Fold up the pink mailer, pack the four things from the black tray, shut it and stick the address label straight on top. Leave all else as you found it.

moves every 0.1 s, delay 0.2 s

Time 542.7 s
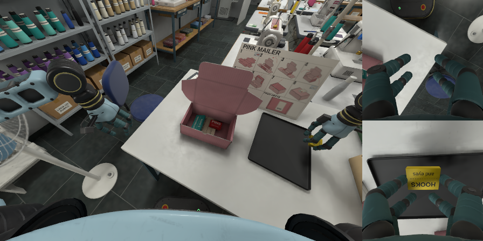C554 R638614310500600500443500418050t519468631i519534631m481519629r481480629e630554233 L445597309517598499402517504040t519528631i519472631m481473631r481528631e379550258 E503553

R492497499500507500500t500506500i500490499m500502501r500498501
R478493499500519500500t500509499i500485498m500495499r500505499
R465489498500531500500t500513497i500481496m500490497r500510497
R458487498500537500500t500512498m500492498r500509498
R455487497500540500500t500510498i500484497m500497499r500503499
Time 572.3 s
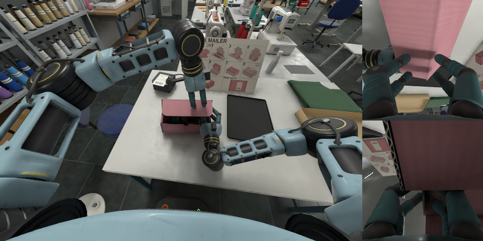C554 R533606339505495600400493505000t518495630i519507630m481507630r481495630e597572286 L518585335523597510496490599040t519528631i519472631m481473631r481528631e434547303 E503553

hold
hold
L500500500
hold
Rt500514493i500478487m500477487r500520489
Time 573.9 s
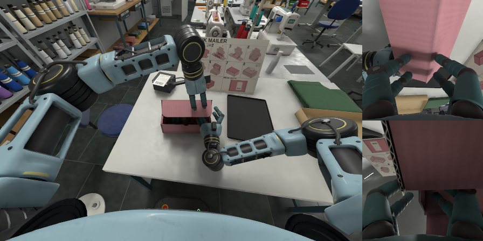C554 R533606339505495600400493505037t518472630i519525631m481526631r481475631e597572286 L518587335523596513494488599040t519528631i519472631m481473631r481528631e435548304 E503553

R505500489500494491500e519505484
R511501469e528517471
R524499465497497497500e537510462
R541495482491499499500
R546493504481500500500
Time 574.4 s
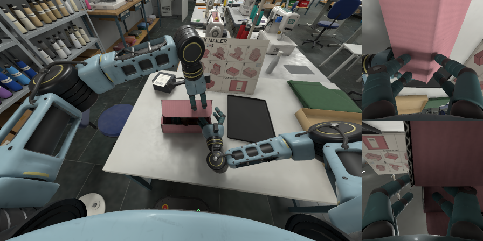C554 R534606336499496600400501499036t518474631i519526631m481526631r481474631e602574282 L518587335523596513494488599040t519528631i519472632m481473631r481528631e435548303 E503553

R538491519470500501500 Li500500499
R524493522462498503500m500498500
R512494518459495507500m500497500
R505496512458492512500
R502497507460489517500m500496500
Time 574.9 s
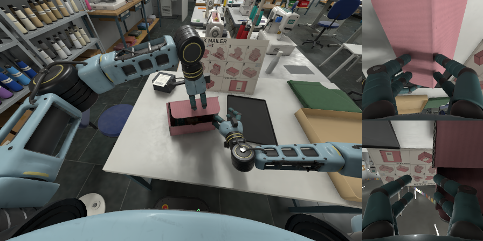C554 R549605337498526597400501498036t518474631i519526631m481528631r481474631e619564266 L518587336523596513494488599040t519529631i519473631m481473631r481528631e434548304 E503553

R501497503461487521500e509474483 Lt500498500m500501500r500497500e501501500
R500498501463487524500 Lt500494499i500506500m500507499r500492499
R499498500465487527500 Lt500492498i500507499m500509498r500491498
R498501499466487528500
R497503499466486528500m500502500 Lt500493499i500507499m500506499r500494499
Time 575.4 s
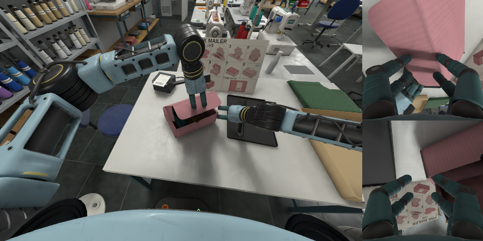C554 R551607339475572565403477489036t518474631i519526631m481524631r481474631e624552258 L518587336523596513494488599042t519532631i519473630m481474631r481527631e434548304 E503553

R495505498466486528500 Lt500494499r500496499
R487510497469486527500m500502500 Lt500497501i500501501m500500501r500500501
R475516497474487524500 Lt500497501i500501501r500500501
R471521497481491518500 Lt500497500m500500501
R476521498489495510500 Lt499504500i500492501m500490501r500509501
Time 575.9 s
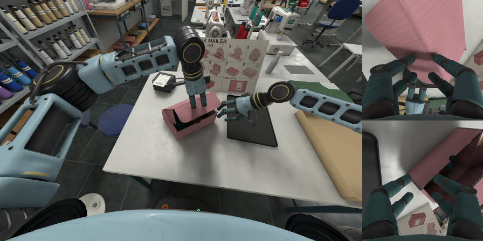C554 R549609337438576518422438494036t518474631i519526631m481525631r481474631e622553263 L518587336523596513494488599029t519525630i519480629m481482629r481518629e434548303 E503553

R485519498495498504500 Lt499505500m500491501
R493516498m500501500 Lt499506501
R498511498 L498501499503500499500
L494503501509500500500
L492506503515499500500t500499500
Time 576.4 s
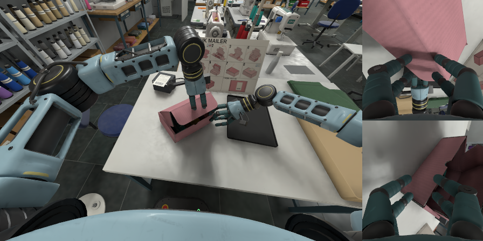C554 R541617336425566500434425500036t518474631i519526631m481526631r481474631e616560271 L518587335523596513494488599039t518528631i519474631m481474631r481526631e434548303 E503553

R499502499m500497500 L493508503518497500500
R498502499m500496500 L496510504516497500500
Rm500495500e499497502 L498512505513497500500
Rm500494500 L499515508506499500500
Rm500493499 L499516510499500500500
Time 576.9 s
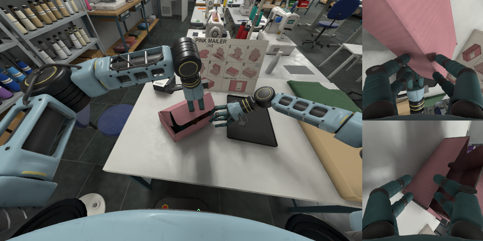C554 R541619337425566500434425500036t518474631i519526631m481529631r481474631e616560271 L517589337523593529493472596042t518529631i519471631m481472631r481527631e430548303 E503553

Rm500493499 L499513510496501500500r500503501
Rm500497499 L499509506496501500500i500501500r500504501
Rm500501500 L499504502r500504501
Lt501499499r500504501
Lt501498499i500502500r500504501
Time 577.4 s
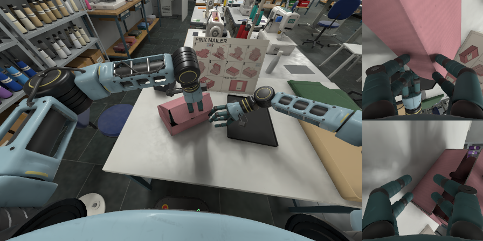C554 R541619336425567500433425500036t518474631i519526631m481524631r481474631e616559272 L516594340523592533492468594042t518529631i519471631m481472631r481526631e430550303 E503553

Lr500504501
Li500502501
Lt500498500r500504501
Lr500504501
R498500500 Li500501500r500504501
Lt500497500
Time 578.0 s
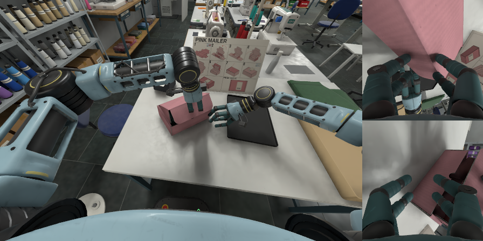C554 R541619337425567500433425500036t518474631i519526631m481525631r481474631e616559272 L516594341523592533492468595041t519529631i519472632m481472631r481527631e430551303 E503553

Lt499497500
Li500501499r500505500
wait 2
R515491503
R528483509
R530480522500499500500
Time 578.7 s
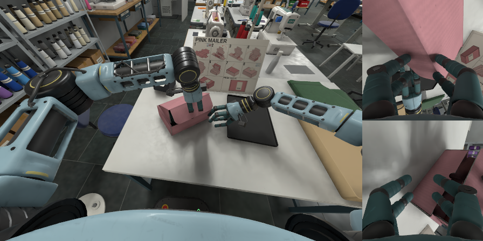C554 R541619337425567500433425500036t518474631i519526631m481525631r481474631e616559272 L516594341523592533492468595040t518528631i519472631m481472631r481527631e430551303 E503553

R520484534
R506490545500498500500e470500535 Li500500499r500505501
R496494551500498499500 Lt500497500i500499500
R490495553
R486497551501499499500
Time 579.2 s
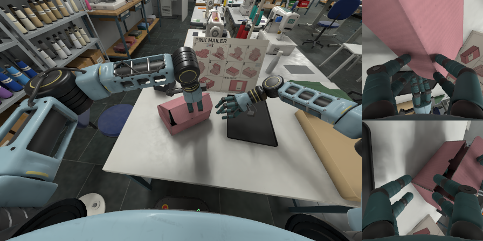C554 R550613347425566499434425499036t518474631i519526631m481525631r481474631e612559276 L516594341523592533492468595040t518528631i519472631m481472631r481528631e430551303 E503553

R478503537501499500500
R471508522 Lr500506501
R475508509 Lt500497499i500501500
Lr500499500
Lt500499499
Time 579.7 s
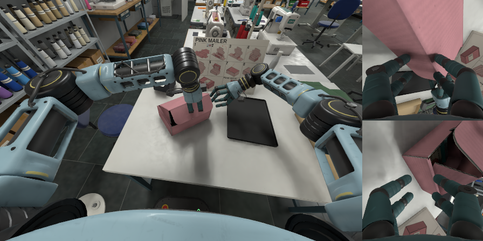C554 R544613365425566497434425497036t518474631i519526631m481525631r481474631e592562291 L516594340523592533492468595040t518527631i519471631m481472631r481530631e430551303 E503553

Lr500496499
hold
hold
Lt501499500r500499500
hold
R499499498 Li500502500
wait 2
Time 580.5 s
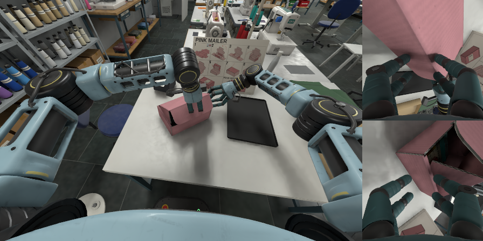C554 R540614366425567497433425497036t518474631i519526631m481525631r481474631e590563292 L516595340523592532492469595040t519527631i519471631m481472631r481528631e430551303 E503553

R498502497 Lt500500501
R496506496 Lt499500501
R496509496
R496509497
R497506497
R498503497i500501500
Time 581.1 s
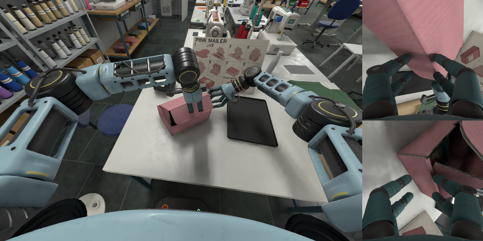C554 R539617365425567497433425497035t518474631i519525631m481525631r481474631e590563292 L516595340523592532492468595040t519528632i519472631m481472631r481528631e430551303 E503553

R499502495500502499500 L499500498
R500501492500503499500 L499499497
R501501486500505499500 L498498496t500500499
R503500480500507500500i500498500 L498498495
R504500475500510500500i500497500 L498497493501500500500
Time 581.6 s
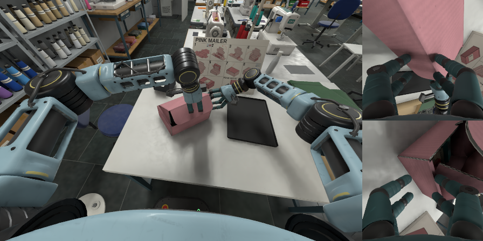C554 R539618364426567498433426498038t518474631i519528631m481525631r481474631e592564291 L516595340523592532492468595039t518528632i519473631m481472631r481528631e430551303 E503553

R504500471500511500500i500496500 L499497492i500501501
R503500470500512500500i500495500 L499497491501501500500
R502500469500512500500i500494500 L499497491
R501500469500512500500 L499497491i500501500e497495499
R500501468500511500500i500493499 L499497492
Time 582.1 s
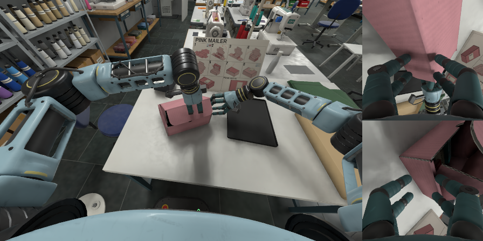C554 R541618354426567510434426509039t518474631i519529632m481525631r481474631e607562281 L516593337523592533492468594039t518528631i519472632m481472631r481528631e429550303 E503553

R499501469500511500500i500493499 L499498492i500500499
R498501471499510500500i500492499e516491478 L500497492501500500500
R498501475499509500500 L500498492
R497501479500508500500i500491498 L499498493
R498501486500505500500
